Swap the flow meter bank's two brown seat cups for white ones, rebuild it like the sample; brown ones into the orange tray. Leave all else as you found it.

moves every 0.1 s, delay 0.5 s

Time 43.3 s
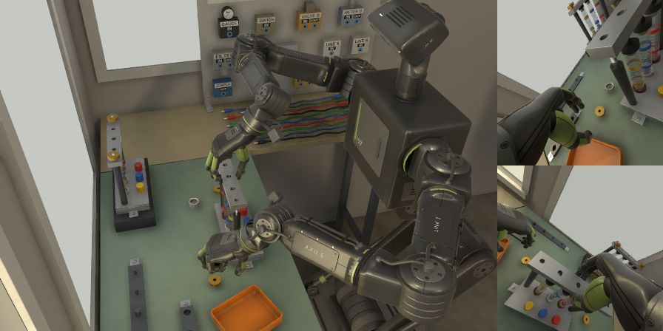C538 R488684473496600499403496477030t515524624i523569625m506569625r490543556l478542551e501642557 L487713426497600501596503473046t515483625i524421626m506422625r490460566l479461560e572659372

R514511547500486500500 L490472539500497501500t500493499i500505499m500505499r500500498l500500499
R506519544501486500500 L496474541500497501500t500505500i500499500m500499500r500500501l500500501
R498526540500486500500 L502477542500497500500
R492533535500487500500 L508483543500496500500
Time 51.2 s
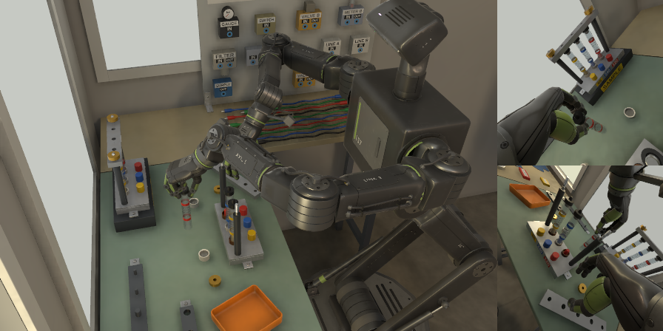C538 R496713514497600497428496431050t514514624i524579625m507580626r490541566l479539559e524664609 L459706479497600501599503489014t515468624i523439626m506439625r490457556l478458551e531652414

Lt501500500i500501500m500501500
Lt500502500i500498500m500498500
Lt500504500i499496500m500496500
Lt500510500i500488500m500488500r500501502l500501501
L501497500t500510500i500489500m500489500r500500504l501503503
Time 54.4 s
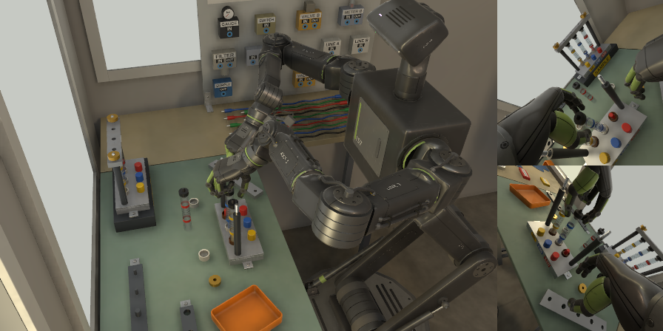C538 R496713514497600497428496431050t514514624i524579625m507580626r490541566l479539559e524664609 L489700474497600500599503489039t515480624i524426626m506426625r490460566l479461559e541645398

Lt500502500m500501500
Lt500497498i499504499m500503499r500500499
Lt501489496i499506498m500505498r500500497l500500498
Lt501486496i499508498m500507497
Lr500500497l501500497
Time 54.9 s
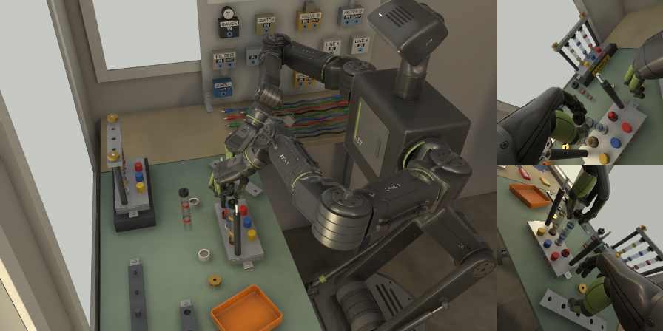C538 R496713514497600497428496431050t514514624i524579625m507580626r490541566l479539559e524664609 L489701474497600500599503488018t515470624i524437626m506437625r490460566l479461559e541646398

Lr500500497
Lr500500497l501499498
Lr500500497l500500498
Lr500500497l500500498
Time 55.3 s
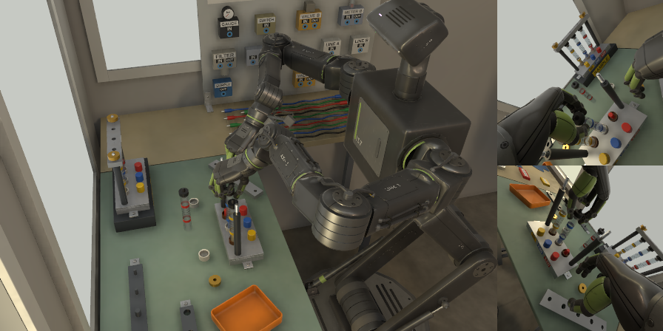C538 R496713514497600497428496431050t514514624i524579625m507580626r490541566l479539559e524664609 L489701474497600500599503488015t515469623i523439625m506438625r490460564l479461558e541646398

hold
L501498499r500499498l500499498
L501492499
L501486499
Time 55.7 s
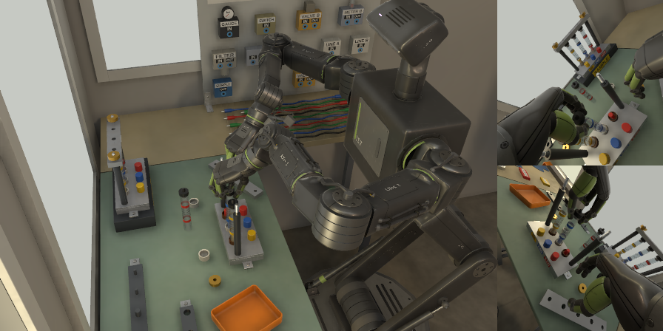C538 R496713514497600497428496431050t514514624i524579625m507580626r490541566l479539559e524664609 L489701474497600500599503488014t515469623i524440625m507439624r490460560l479460555e541646398

L502481500r499499499l500499499
L501480500
L496481498
L490485496r500499499l500499499
L479492493
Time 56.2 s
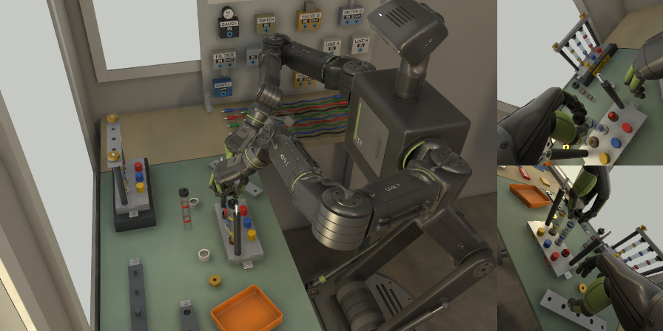C538 R496713514497600497428496431050t514514624i524579625m507580626r490541566l479539559e524664609 L489700473497600501599503488014t515469623i524440625m507439624r491459558l479460552e541646398

L468500490
L460509488500500500500e492508508
L456515487e490511510
L458517488e488514512
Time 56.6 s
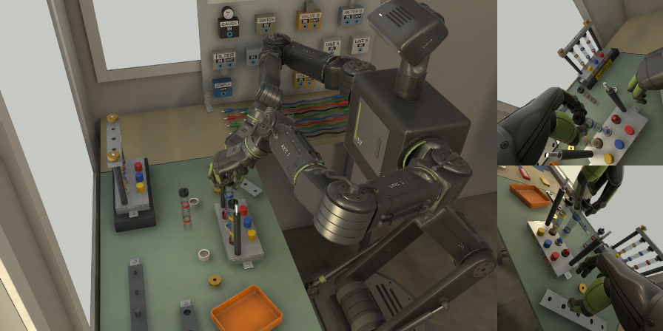C538 R496713514497600497428496431050t514514624i524579625m507580626r490541566l479539559e524664609 L488693473497600501599503488014t515469623i524440625m507439624r490459557l478459552e542642398

L462519490e488516513
L470520493
L479520495
L489517497
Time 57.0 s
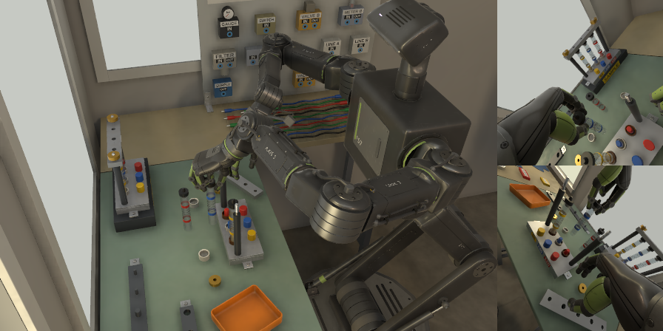C538 R496713514497600497427496431050t514514624i524579625m507580626r490541566l479539559e524665609 L475693470497600500599503488014t515469623i524440625m507439624r490458556l478458551e540644400

L497513498
L501506499
hold
L502499500
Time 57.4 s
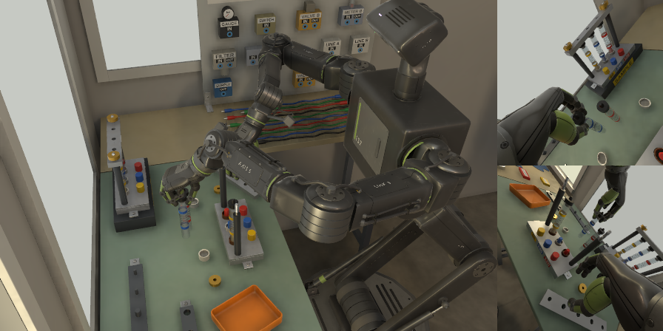C538 R496713514497600497428496431050t514514624i524579625m507580626r490541566l479539559e524664609 L457702466497600500599503488014t515469623i524440625m507439624r490458556l478458551e535652407

hold
hold
hold
L501499499500499500500t501494499i499504499m500503499
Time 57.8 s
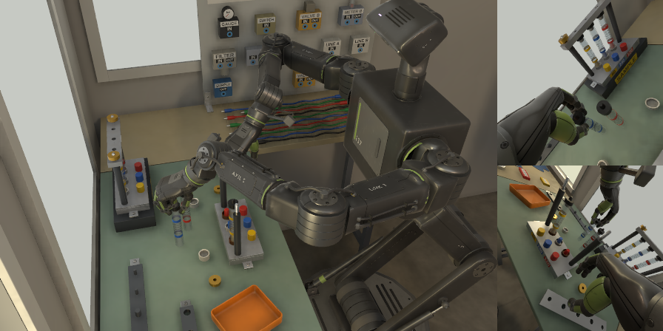C538 R496713514497600497428496431050t514514624i524579625m507580626r490541566l479539559e524664609 L455707465497600500599503488014t515469623i524440625m507439624r490458556l478458551e534654407

Lt501500500i500501500m500501500
Lt500502500i500498500m500498500
L501498499500501500500t500504500i500496500m500496500
Lt500510500i500487500m500488500r500501502l500501501
L502497499r500503503l501502505
L502490500t500505500r500501506l500501503
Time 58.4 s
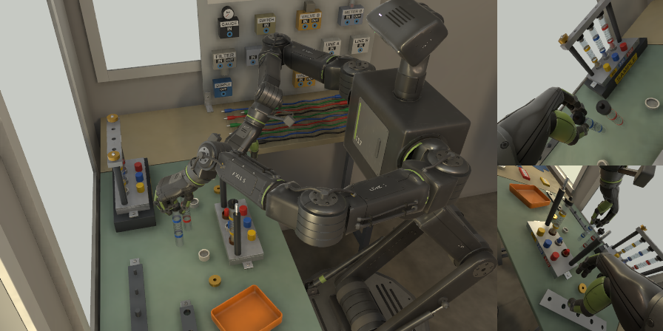C538 R496713514497600497427496431050t514514624i524579625m507580626r490541566l479539559e524664609 L455707466497600500599503489015t515469624i524440625m507439625r490458556l478458551e534654407

L502481500r500500504l501501505
L502473499r500501503l501501504
L505470498500501500500r500500502e503484499
L515471497500506500500t500501500r500500502l500500502e509484490
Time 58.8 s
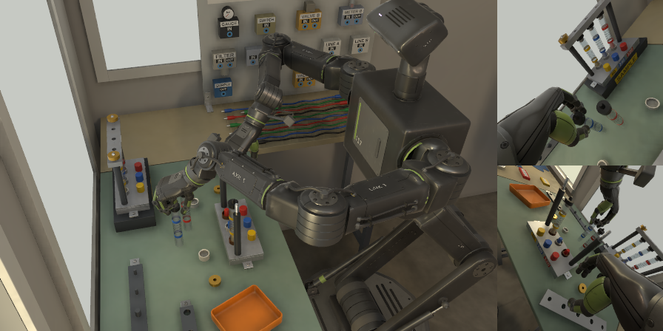C538 R496713514497600497428496431050t514514624i524579625m507580626r490541566l479539559e524664609 L455707466497600500599503488026t515475624i524434625m507433625r490458557l478458551e534654407

L528475496500511500500r500500502l500500502
L539481494500514500500r500500502
R502498499 L545484493500516500500
L547490494500518499500
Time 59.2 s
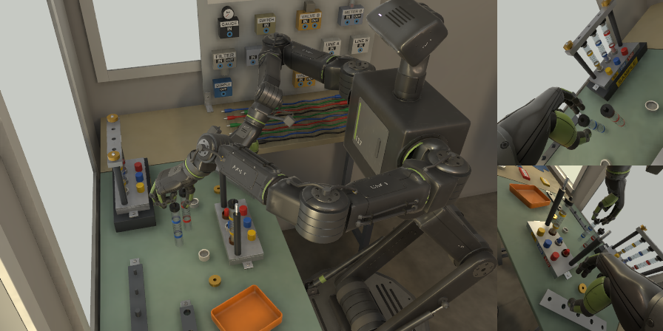C538 R496713514497600497428496431050t514514624i524579625m507580626r490541566l479539559e524664609 L455700466497600500599503488038t515480624i524426625m507426625r490460562l479460557e535651407

L547496495500517499500e525503472
L543506497500515499500e522505477
L536514499501512499500e519507481
L525522500501508499500e512512487
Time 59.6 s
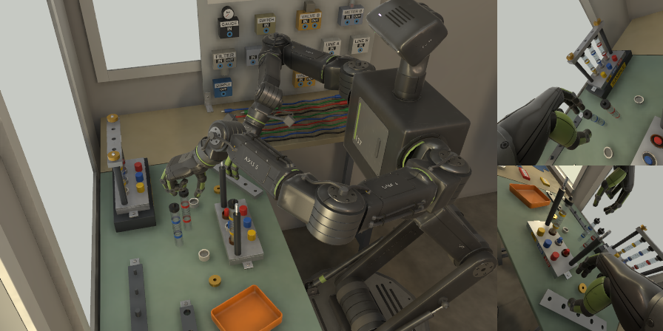C538 R496713514497600497428496431050t514514624i524579625m507580626r490541566l479539559e524664609 L465690464497600501597503474039t515480624i524426625m507426625r490460565l479461560e541646399

L515524499500504500500
L507521499
L503515500500501500500
L501508500
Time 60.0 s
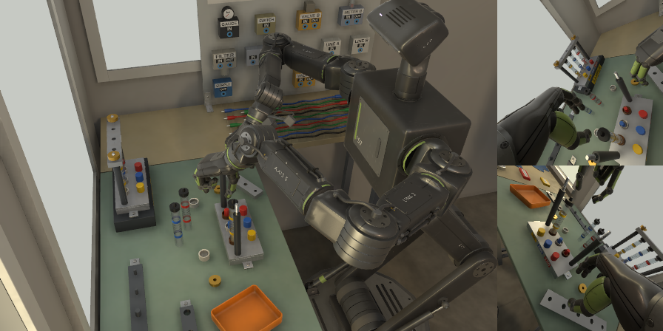C538 R496712513497600497428496431050t514514624i524579625m507580626r490541566l479539559e524664609 L484688462497600501588503452039t515480624i524426625m507426625r490460566l479461560e551647387

hold
hold
hold
hold
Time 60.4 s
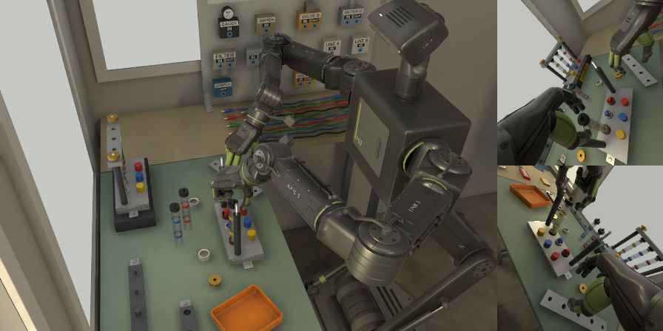C538 R496712513497600497428496431050t514514624i524579625m507580626r490541566l479539559e524664609 L492698462497600502584503445039t515480624i524426625m507426625r490460566l479461560e554652383

L501502500t500489500i500512500m500511500
L501504500
L501503500t500489500i500508500m500510500
Lt500497500i500504500
Lt500498500
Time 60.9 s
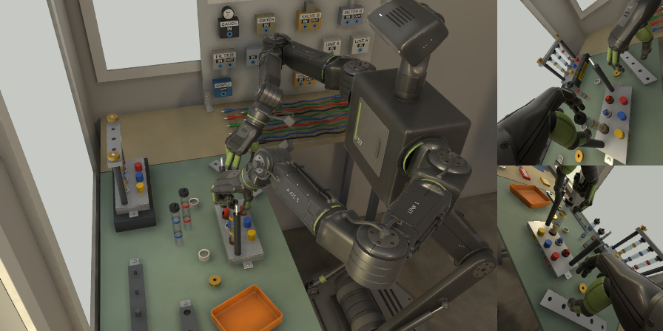C538 R496712513497600497428496431050t514514624i524579625m507580626r490541566l479539559e524664609 L492700462497600502583503445039t515480624i524426625m507426625r490460566l479461560e554653383

Lt500497499i499503499l500500499
Lt501491497i499505498m499504498r500499498l500500497
Lt501486495i499507497m499506497r500500497l501500497
Lt501487496i499506498r500500497
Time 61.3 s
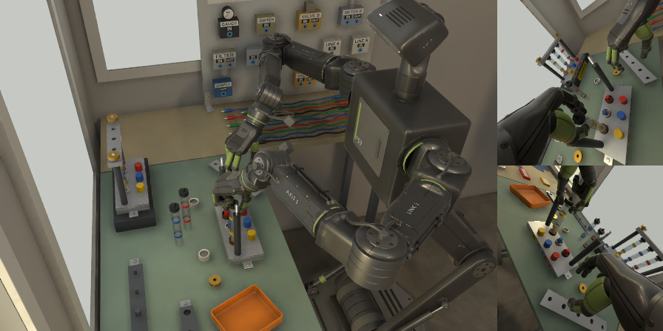C538 R496712513497600497428496431050t514514624i524579625m507580626r490541566l479539559e524664609 L492701462497600502583503445017t515470624i524438626m507438625r490460566l479461560e554654383

Lt501487496i499507498m500507497r500500497l501499498
Lr500500497l500500498
Lm500507498r500500497l500500498
Li498507498r500500497l500500498
hold
